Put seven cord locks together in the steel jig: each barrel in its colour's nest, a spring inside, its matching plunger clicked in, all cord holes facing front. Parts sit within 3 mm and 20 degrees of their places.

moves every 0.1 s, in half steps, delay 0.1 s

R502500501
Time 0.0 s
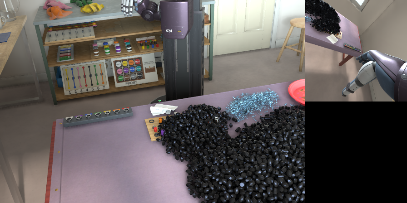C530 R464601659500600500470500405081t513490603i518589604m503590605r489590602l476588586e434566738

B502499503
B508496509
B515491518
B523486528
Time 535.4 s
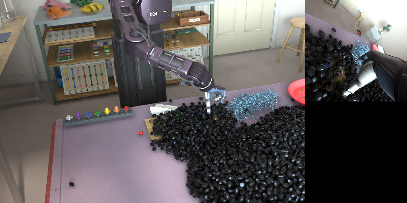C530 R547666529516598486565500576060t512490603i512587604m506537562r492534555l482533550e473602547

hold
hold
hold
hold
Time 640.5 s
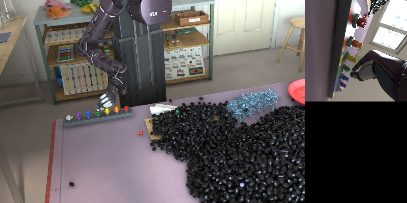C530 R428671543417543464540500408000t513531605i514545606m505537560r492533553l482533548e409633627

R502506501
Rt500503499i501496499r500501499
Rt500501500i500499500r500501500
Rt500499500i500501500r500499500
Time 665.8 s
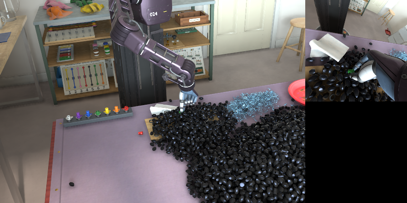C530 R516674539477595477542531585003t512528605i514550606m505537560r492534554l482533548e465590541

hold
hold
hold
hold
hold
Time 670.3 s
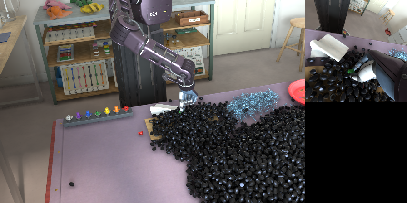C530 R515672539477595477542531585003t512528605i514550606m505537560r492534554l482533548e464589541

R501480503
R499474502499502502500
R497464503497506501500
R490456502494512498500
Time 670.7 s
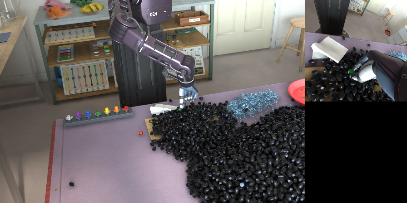C530 R515668539476594476543532584003t512528605i514550606m505537560r492534554l482533548e463586540

R475462502489522495500
R457474504487530495500e438462493
R447486506485534494500
R445492507486534492500
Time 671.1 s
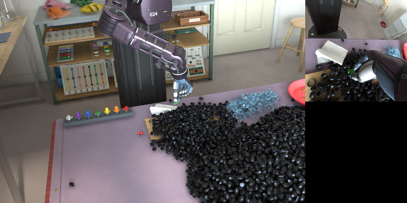C530 R508662539475593473559537571003t512528605i514550606m505537560r492534554l482533548e451578539

R445496507485536494500
R445496507485536494500
R445498507485536494500
R445500507485534494500e422512521
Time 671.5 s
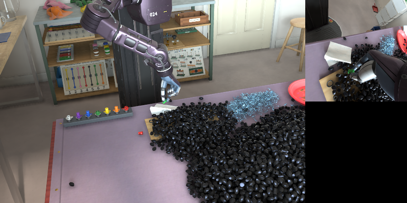C530 R495661540472591469578540547003t512528605i514550606m505537560r492534554l482533548e437576541

R443500506483536493500e419518526
R443500506483536493500e425514529
R446498505483536493500e431506529
R446500505485534494500
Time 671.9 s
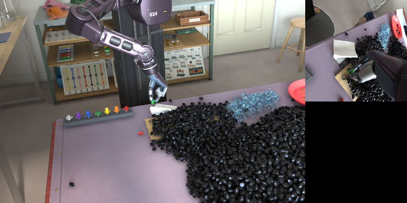C530 R484661541469589467588540525003t512528605i514550606m505537560r492534554l482533548e422578546

R446500505485534494500
R446500505485536494500
R444500504483536493500
R446500505483536493500
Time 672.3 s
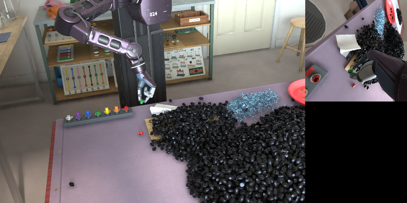C530 R473661541465587466593537498003t512528605i514550606m505537560r492534554l482533548e410580554

R446500505483536493500
R446498505483534493500
R446498505483534493500
R444500504485536494500
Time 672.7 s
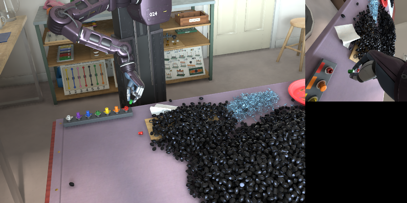C530 R461661542461585465591530471003t512528605i514550606m505537560r492534554l482533548e401581562

R445500503485536494500
R445500503485536494500
R447500506483534493500
R446500505483534493500
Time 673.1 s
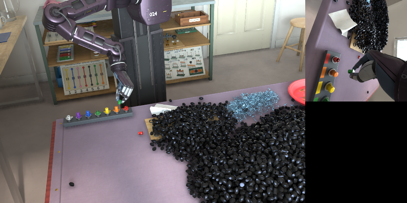C530 R450661543457584466582521447003t512528605i514550606m505537560r492534554l482533548e395579568

R446500503483534493500
R445500503485536494500
R445500503484536496500
R446502503484536496500
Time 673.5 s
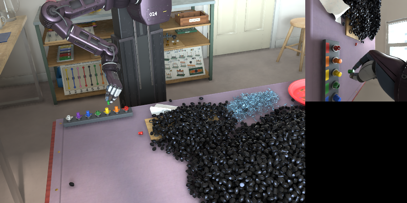C530 R438661544453582469567510426003t512528605i514550606m505537560r492534554l482533548e392578572

R446508503483536493500
R451514503485534494500
R467522501489524495500
R484528502493516497500
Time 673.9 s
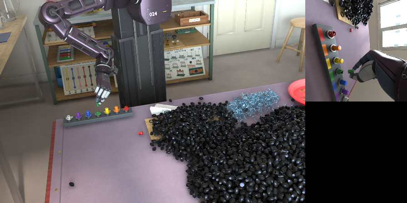C530 R428664544450582471549499413003t512528605i514550606m505537560r492534554l482533548e392579572

R495520502
R500508500
hold
hold
hold
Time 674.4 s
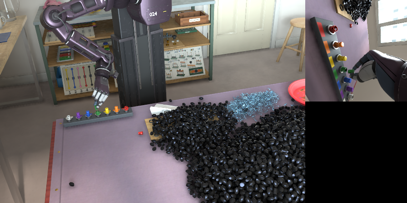C530 R427667544449581472546498411003t512528605i514550606m505537560r492534554l482533548e393581570

hold
hold
hold
R503500499
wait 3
R502504501495508496500
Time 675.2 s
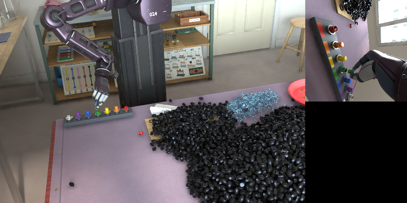C530 R427667544449581472546498411003t512528605i514550606m505537560r492534554l482533548e393581570

R504510500493514491500
R503512499495512491500
R502510501
R502508501
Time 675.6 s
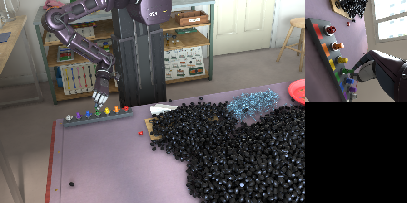C530 R428669544451583473539493408003t512528605i514550606m505537560r492534554l482533548e395583568

R502506501
R502504501
R502504501
hold
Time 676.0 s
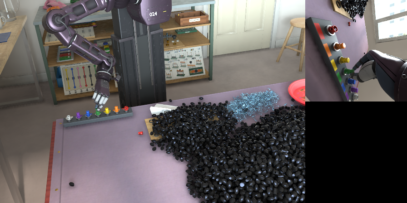C530 R428670544451583473539493408003t512528605i514550606m505537560r492534554l482533548e396584568

Rt501504499i500496499
Rt500501500i500499500
Rt500499500i500501500
Rt500497500i500503500
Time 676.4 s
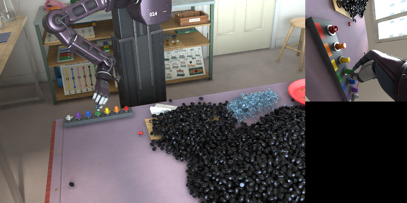C530 R428670544451583473539493408004t512527605i513551607m505537560r492534554l482533548e396584568

Rt500495500i500505500
Rt500495499i499506499m500500501r500500501l500500501
Rt500499499i499503499
Rt501501500m500500501
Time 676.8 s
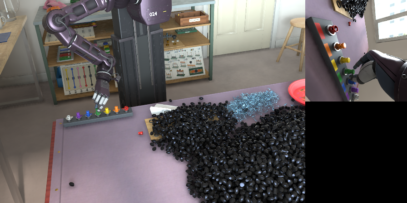C530 R428670544451583473539493408011t512523604i513555606m505537561r492534554l482533549e396584568

Ri500499500m500500501r500500501
hold
hold
Rl501500501
Rm500500501
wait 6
R502488501
R500478500501500498500
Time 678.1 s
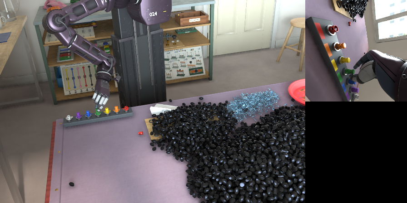C530 R428670544451583473539493408009t513524605i513555606m505537563r492534555l483533550e395584568

R497480501507500490500
R494488504513500479500
R491492505516500472500
R493494506517500470500
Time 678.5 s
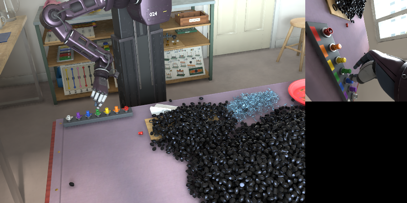C530 R427667544459589478539495408009t513524605i513555606m505537563r492534555l483533550e390577574

R494494504515500469500
R494494504517498470500
R491494505517498470500
R491494505517500470500
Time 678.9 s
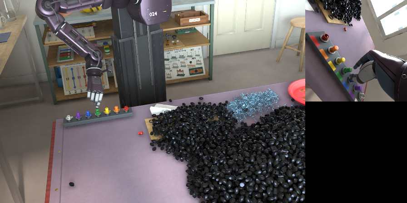C530 R426666546479597489538497408009t513524605i513555606m505537563r492534555l483533550e385570583

R491496505517500470500
R494496504516500472500
R497498503510500482500
hold
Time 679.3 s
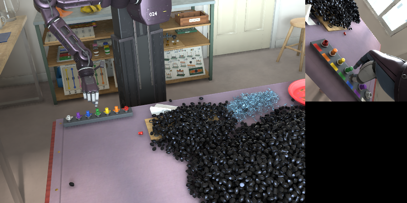C530 R425666547499600500538500408009t513524605i513555606m505537563r492534555l483533550e383567588

hold
hold
R503506499
R503514499500498500500
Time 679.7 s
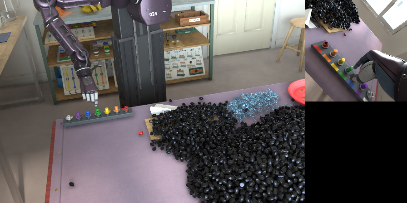C530 R425666547500600500538500408009t513524605i513555606m505537563r492534555l483533550e383567588

R503516499
R504514500
R502512501
R501510503
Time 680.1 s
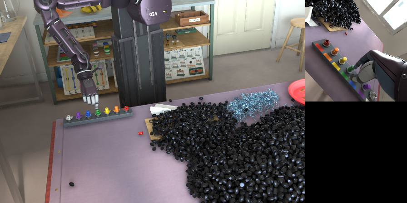C530 R425669547500600500539500408009t513524605i513554605m505537563r492534555l483533550e384569586

R499510502
R499514502
R498516504
R498518504i499502500
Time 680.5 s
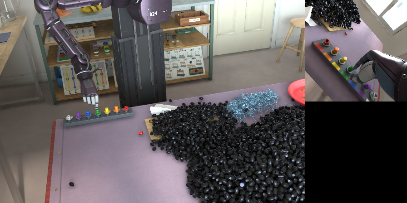C530 R425669547500600499539499408008t513524605i513553605m505537563r492534555l483533550e384569586

Ri499503500
Ri499503501
R501506503
R502496501i499503502
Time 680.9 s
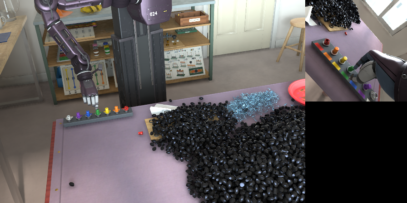C530 R425669547500600499539499408009t513524605i513554605m505537563r492534555l483533550e384569586

R503490499i499503501
R504484500
R504486502i500499500
hold
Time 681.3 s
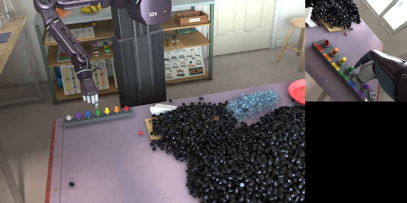C530 R425667547500600500539500408010t513524605i512556606m505537563r492534555l483533550e383568587

hold
hold
hold
hold
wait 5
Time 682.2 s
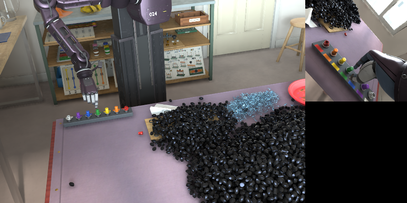C530 R425667547500600500539500408009t513524605i512555606m505537563r492534555l483533550e383568587

hold
hold
hold
hold
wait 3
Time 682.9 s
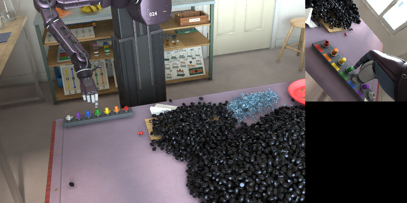C530 R425667547500600500539500408009t513524605i512555606m505537563r492534555l483533550e383568587

hold
hold
hold
hold
hold
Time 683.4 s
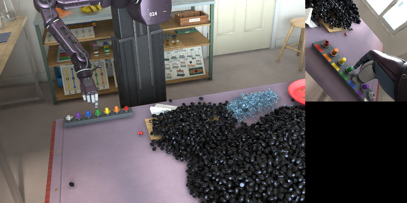C530 R425667547500600500539500408009t513524605i512555606m505537563r492534555l483533550e383568587

hold
hold
hold
hold
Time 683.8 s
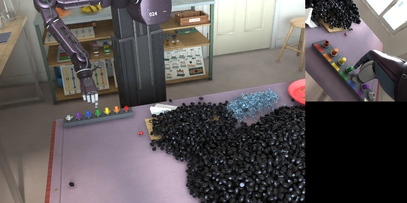C530 R425667547500600500539500408009t513524605i512555606m505537563r492534555l483533550e383568587

hold
hold
hold
R502488501
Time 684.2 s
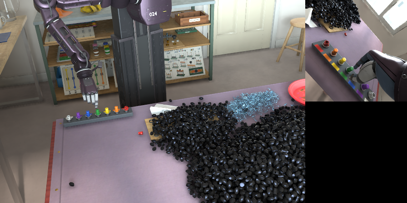C530 R425667547500600500539500408009t513524605i512555606m505537563r492534555l483533550e383568587

R504476500t500503499i501497499
R519468497501500498500t500504499i501496499m500500499r500500499l500500499
R536468491t500504500i501496500m500499500r499500500l499500500
R561478485502498496500t500502500i500498500m500500499l500500499
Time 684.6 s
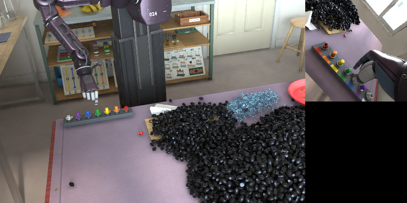C530 R427662547501600500539500408005t513527604i513552605m505537562r492534555l482533550e383565588

R581488478502498494500m500500499r500500499
R599496472503498493500t500502499i500498499m500500499r500501500
R608498472503498493500r500500499
R609500473502496494500i500499500m500500501r500500501
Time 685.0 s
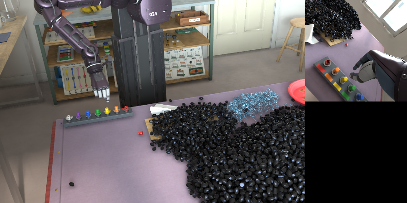C530 R444660542505600502540500408002t513529604i513550605m505537561r492534555l482533549e388571578

R611500473502496494500m500500499r500500499
R609498473503498493500
R609498473503498493500l500500499
R609498473503498493500
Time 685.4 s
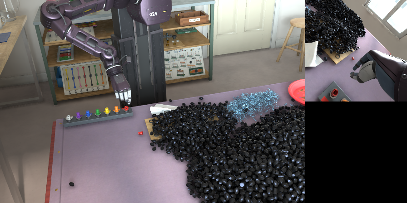C530 R466660536509599505542501409000t513530604i513549605m505537561r492534554l482533549e397582565

R609500473502496494500
R609500473503496493500
R608500472503496493500
R605500473501498492500m500500499
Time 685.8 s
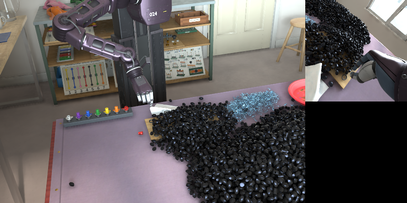C530 R488660530514599508544501410000t513530604i513549605m505537560r492534554l482533548e412591555

R597500476501498494500r500500499
R584506481502498494500
R567512485e560516478
R541522489499500497500
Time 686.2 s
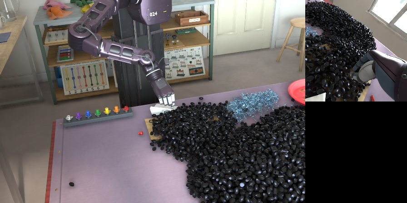C530 R507661525517598510546501411000t513530604i513549605m505537560r492534553l482533548e426596549

R521528496499500497500
R506520501
hold
hold
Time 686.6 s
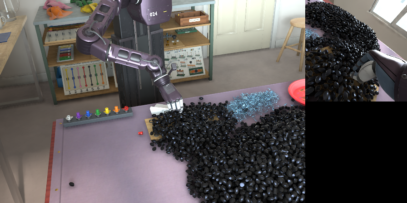C530 R511666524519598510546500411000t513530604i513549605m505537560r492534553l482533548e429598548

hold
hold
hold
R498498504
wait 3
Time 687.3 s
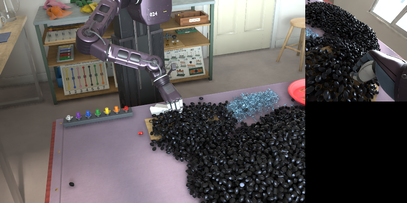C530 R510666524519598510546500411000t513530604i513549605m505537560r492534553l482533548e428598548

hold
hold
hold
hold
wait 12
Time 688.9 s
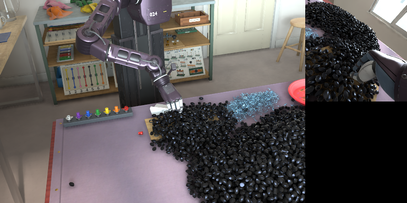C530 R510666524519598510546500411000t513530604i513549605m505537560r492534553l482533548e428598548

hold
hold
hold
hold
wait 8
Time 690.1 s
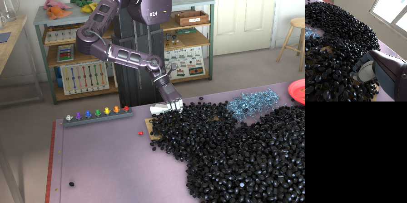C530 R510666524519598510546500411000t513530604i513549605m505537560r492534553l482533548e428598548

hold
hold
hold
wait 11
R505502498497484501500
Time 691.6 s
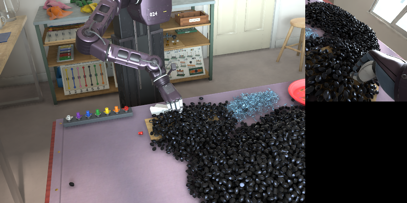C530 R510666524519598510546500411000t513530604i513549605m505537560r492534553l482533548e428598548

R510504496497470503500i500499500m500500502r500500502l500500502
R510506496497464503500r500500501l500500501
R510504496497462503500m500500501
R510504496497462503500m500500499l500500499
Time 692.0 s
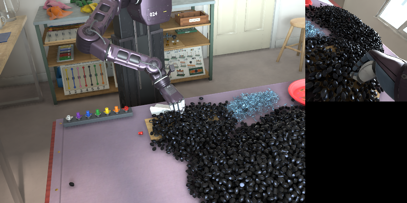C530 R512667524515598511562499422000t513530604i514548605m505537561r492534554l482533549e430596547

R510504496497464503500r500500499
R510506496497464501500t500498501i500501500m500500501r500500501l500500501e524472484
R512504497497462501500t500499501i500499500r500500501l501500501e532464481
R512504497495462502500m499500500r500501500l501500500e539458480
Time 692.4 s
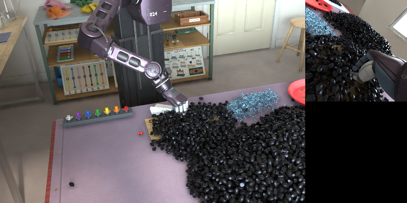C530 R514668522511599513580499441001t513529604i514548605m506537561r492534554l482533549e435590544

R510504496495462502500i500501500m500500501r500500501l500500501e543460481
R509504493497464503500m500500501e539470486
R510502491495464502500l500500501e527496494
R510504496494462504500e512524503
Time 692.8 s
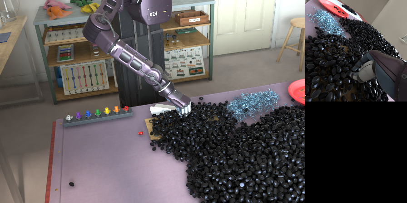C530 R516669521506599512593499463001t513529604i514549605m505537562r492534555l482533550e443585541

R512504498497462503500e505540509
R511506500497462503500
R510504498496464500500
R506506501497476501500
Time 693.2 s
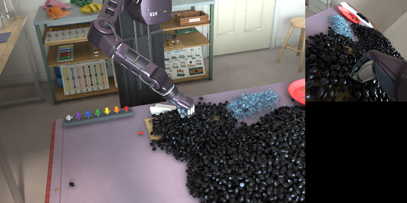C530 R518670520501600510599500489002t513529604i514549605m505537562r492534556l482533550e444593542

R503510503
R499510508
R497506512
R496506516
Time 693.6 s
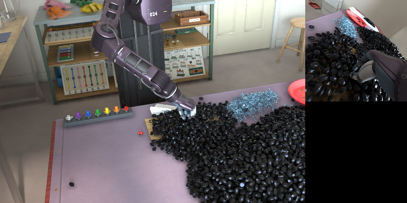C530 R518672520500600509600500496002t513529604i514549605m505537562r492534556l482533550e445595543

R497506516i499501501
R497504518
R495500522
R494500524
